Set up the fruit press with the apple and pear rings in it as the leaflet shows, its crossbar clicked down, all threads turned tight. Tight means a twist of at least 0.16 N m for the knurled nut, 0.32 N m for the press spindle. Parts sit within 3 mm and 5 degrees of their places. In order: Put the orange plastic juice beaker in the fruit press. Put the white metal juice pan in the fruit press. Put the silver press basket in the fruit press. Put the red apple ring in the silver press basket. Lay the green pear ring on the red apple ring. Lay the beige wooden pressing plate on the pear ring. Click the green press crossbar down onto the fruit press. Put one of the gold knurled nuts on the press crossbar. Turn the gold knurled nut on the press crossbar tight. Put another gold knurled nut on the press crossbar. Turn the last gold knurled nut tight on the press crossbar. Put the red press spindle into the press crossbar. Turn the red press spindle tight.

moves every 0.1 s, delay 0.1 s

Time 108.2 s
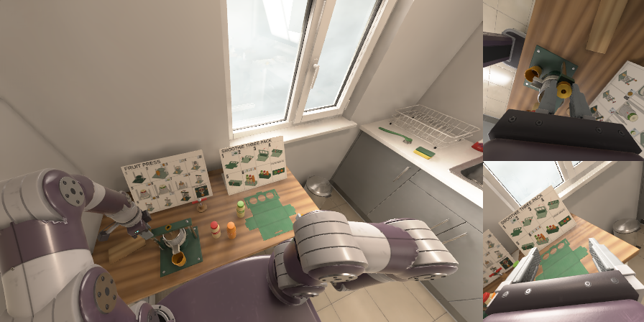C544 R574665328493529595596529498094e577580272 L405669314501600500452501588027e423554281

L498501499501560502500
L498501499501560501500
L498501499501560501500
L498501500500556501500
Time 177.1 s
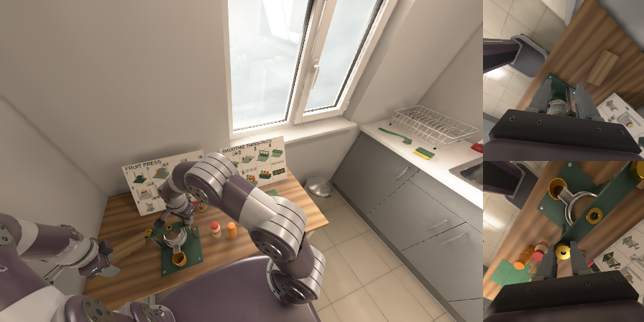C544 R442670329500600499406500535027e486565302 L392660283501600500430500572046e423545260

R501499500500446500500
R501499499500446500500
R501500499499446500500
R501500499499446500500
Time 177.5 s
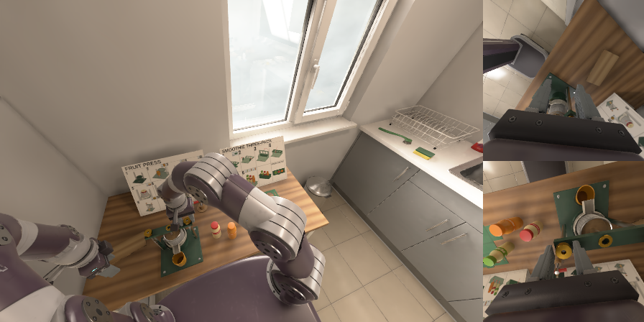C544 R442670329500600500408500461037e486565302 L392660283501600500430500572046e423545260

R502499499500446501500
R502499499500449501500
R502499499500467500500
R501499500
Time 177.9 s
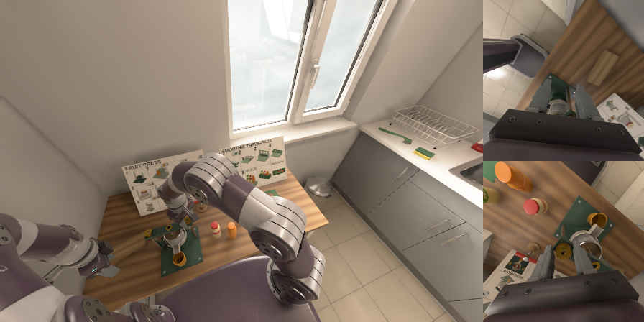C544 R442670329500600500459500409037e486565302 L392660283501600500430500572046e423545260

hold
hold
R502499499500500500485
R502499499
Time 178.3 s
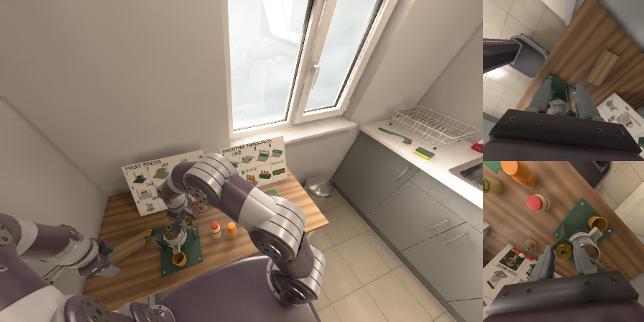C544 R442670329501600500463500407037e486565302 L392660283501600500430500572046e423545260

hold
hold
R501499500500503500500
R501499500500518500493
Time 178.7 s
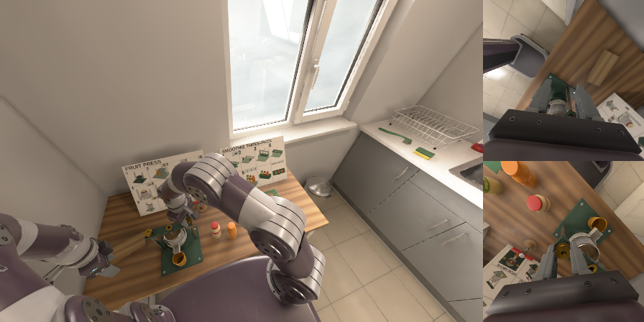C544 R442670329501600500463500407027e486565302 L392660283501600500430500572046e423545260

R501499500500533500504
R501499500501541500500
R501499500501543500500
R501499500501543500500
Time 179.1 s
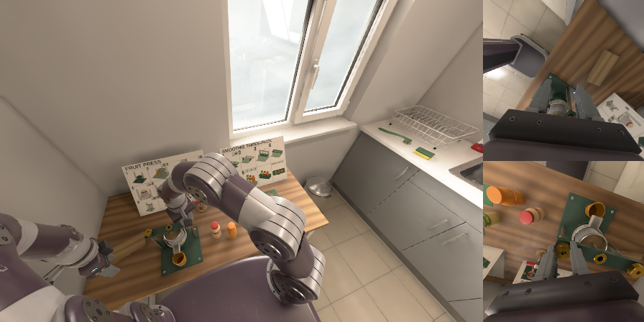C544 R442670329500600499425500434027e486565302 L392660283501600500430500572046e423545260

R501499500501542500500
R501499500501537500500
R501499500501532500500
R502499500501529499500
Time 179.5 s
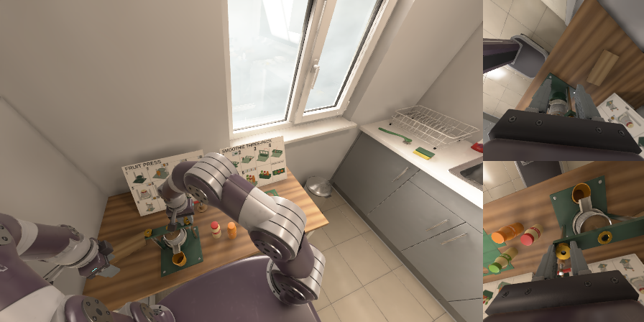C544 R442670329500600499401500486027e486565302 L392660283501600500430500572046e423545260

R502499500501529499500
R502499500500529500500
R502499500500529500500
R502499500501528499500
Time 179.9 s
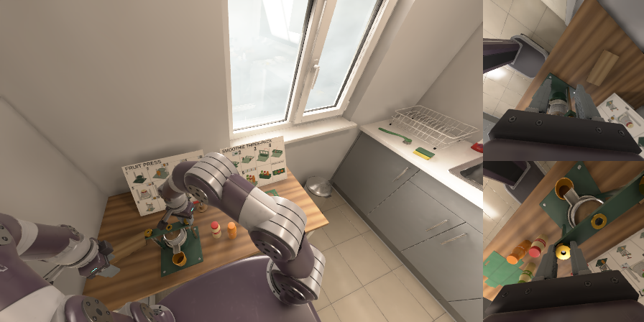C544 R442670329499600499404500528027e486565302 L392660283501600500430500572046e423545260

R502499500501528499500
R502499500500529500500
R502499500500529500500
R501499500500496500500
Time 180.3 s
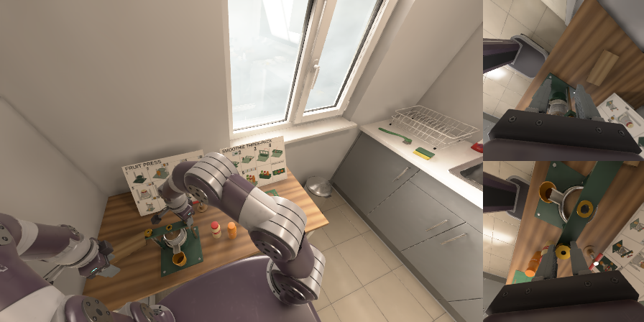C544 R442670329499600499423500563027e486565302 L392660283501600500430500572046e423545260

hold
R501499499
hold
hold
R501499499500505500500
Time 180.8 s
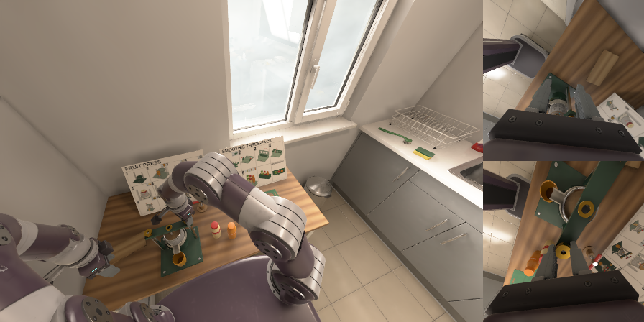C544 R442670329500600500418500557027e486565302 L392660283501600500430500572046e423545260

R501499499500510500500
R501499499500509500500
hold
hold
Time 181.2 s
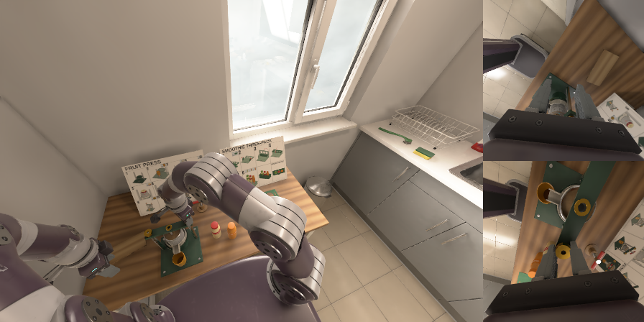C544 R442670329500600499423500564027e486565302 L392660283501600500430500572046e423545260

R501499499500501500519
hold
hold
hold
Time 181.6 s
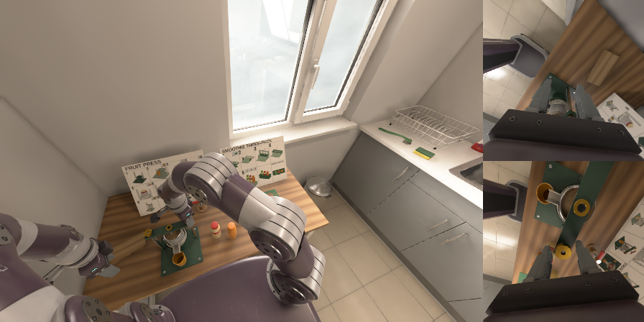C544 R442670329500600499424500565046e486565302 L392660283501600500430500572046e423545260

R502497500
R502483500
R503469500
R508468500500501500500
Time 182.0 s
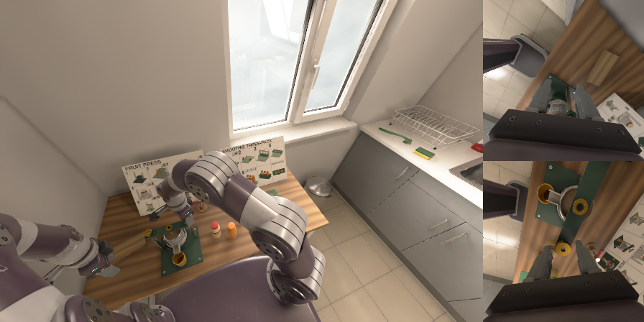C545 R442666329499600500424500565046e487564301 L392660283501600500430500572046e423545259

R516475501500503500500
R533484503500506500500
R549490505500509500500
R559494505500511499500
